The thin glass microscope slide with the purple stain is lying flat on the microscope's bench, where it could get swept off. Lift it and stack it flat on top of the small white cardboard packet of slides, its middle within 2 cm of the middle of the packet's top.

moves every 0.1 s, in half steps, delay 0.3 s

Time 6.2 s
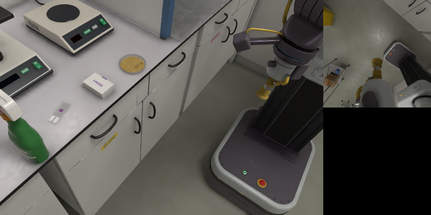C552 R559589334489599492480506598040e583551351

hold
R490502502
R472506506500502500500
R448514513500504502500
R426518519498506504500
R410522523498510504500
R400526525498512504500
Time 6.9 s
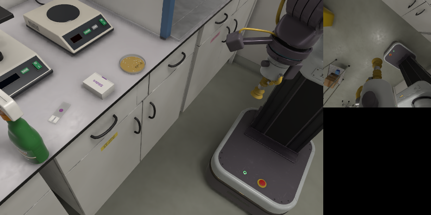C552 R553591335489599492481505598040e578552352

R398528527498512506500
R396528527498512508500
R396528527498514508500
R398530525498514506500
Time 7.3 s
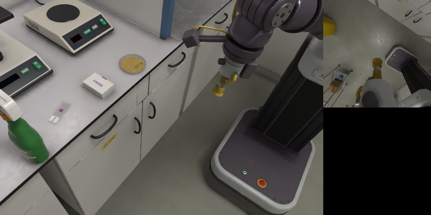C552 R533596340485599492489507599040e561556356

R398530527498514506500
R398532527496514508500
R400534527496514508500
R400536525496516508500
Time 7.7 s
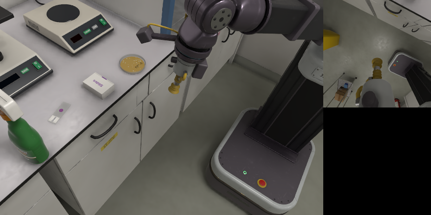C552 R508604346479597492500508600040e543561359

R398536525496516508500
R400538525496514506500
R402540525496514506500
R404544525496514506500
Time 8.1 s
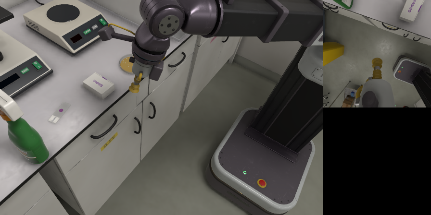C552 R489610351474596491509511599040e525568364

R406546525496512506500
R406550525496512506500
R410554523496510506500
R418558521498510506500
